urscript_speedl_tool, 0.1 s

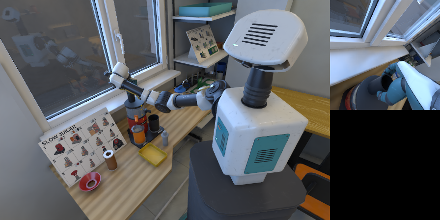R -263 545 1020, 2 100 1, 13 -1 99, 41, tips 16 18 124, 24 74 125, 6 74 125, -10 43 56, -22 42 51. Base. Camera 884, -3 57 82, 100 5 0

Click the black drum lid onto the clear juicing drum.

speedl(in_tool([0.001, 0.004, 0.043, -0.01, -0.04, 0.01]), a=5)
rq_move(187)
set_thumb([0.000, 0.000, 0.000])
set_index([0.000, 0.000, 0.000])
set_middle([0.000, 0.000, 0.000])
set_ring([0.000, 0.000, 0.000])
set_little([0.000, 0.000, 0.000])
set_base([0.000, 0.000, 0.00])
